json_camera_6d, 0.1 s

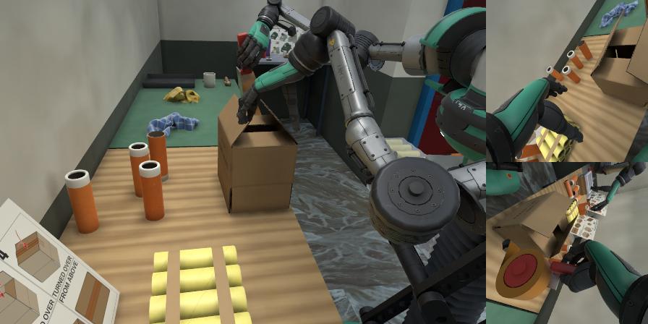R 10 -331 1098, -61 69 39, 10 56 -82, 16, tips 14 32 124, 25 62 125, 3 64 125, -13 58 122, -27 59 109. L 60 -90 707, -3 88 46, 92 21 -34, 96, tips 15 10 124, 21 -101 126, 4 -103 125, -13 -104 122, -28 -102 104. Base. Camera 599, 4 -88 -47
{"right": {"position": [0.010, -0.331, 1.098], "rotation": [0.788, 0.460, 0.410, 0.102, 0.560, -0.822], "gripper": 0.016, "thumb": [0.014, 0.032, 0.124], "index": [0.025, 0.062, 0.125], "middle": [0.003, 0.064, 0.125], "ring": [-0.013, 0.058, 0.122], "little": [-0.027, 0.059, 0.109]}, "left": {"position": [0.060, -0.090, 0.707], "rotation": [0.397, -0.415, 0.819, 0.917, 0.211, -0.337], "gripper": 0.096, "thumb": [0.015, 0.010, 0.124], "index": [0.021, -0.101, 0.126], "middle": [0.004, -0.103, 0.125], "ring": [-0.013, -0.104, 0.122], "little": [-0.028, -0.102, 0.104]}, "base": [0.000, 0.000, 0.000]}

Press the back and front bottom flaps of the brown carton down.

{"right": {"position": [0.010, -0.331, 1.096], "rotation": [0.788, 0.458, 0.411, 0.102, 0.562, -0.821], "gripper": 0.001, "thumb": [0.021, 0.072, 0.102], "index": [0.020, 0.040, 0.115], "middle": [0.004, 0.052, 0.121], "ring": [-0.013, 0.057, 0.121], "little": [-0.027, 0.059, 0.108]}, "left": {"position": [0.062, -0.114, 0.760], "rotation": [0.380, -0.416, 0.826, 0.924, 0.211, -0.319], "gripper": 0.096, "thumb": [0.015, 0.010, 0.124], "index": [0.021, -0.103, 0.125], "middle": [0.004, -0.104, 0.125], "ring": [-0.013, -0.105, 0.122], "little": [-0.028, -0.103, 0.103]}, "base": [0.000, 0.000, 0.000]}
